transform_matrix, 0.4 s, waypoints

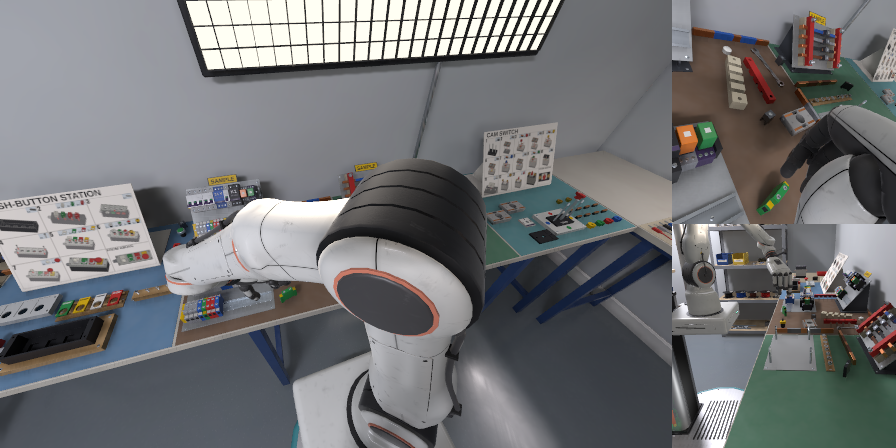R 436 200 963, 1 2 -100, 54 -84 -1, 40, tips 22 24 176, 22 109 178, 9 61 105, -14 57 94, -30 55 85. Base. Head -19 45. Camera 18 131 1587, 67 -23 -71, -32 -95 0
matrix: 0.842 0.539 0.010 0.436 0.539 -0.842 0.023 0.200 0.021 -0.014 -1.000 0.963; gripper: 0.040; thumb: 0.022 0.024 0.176; index: 0.022 0.109 0.178; middle: 0.009 0.061 0.105; ring: -0.014 0.057 0.094; little: -0.030 0.055 0.085
base: 0.000 0.000 0.000
head: -0.329 0.784

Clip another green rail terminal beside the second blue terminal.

matrix: 0.968 0.252 0.006 0.424 0.252 -0.968 0.001 0.147 0.006 0.001 -1.000 0.959; gripper: 0.041; thumb: 0.021 0.024 0.177; middle: 0.008 0.062 0.104
head: -0.327 0.784
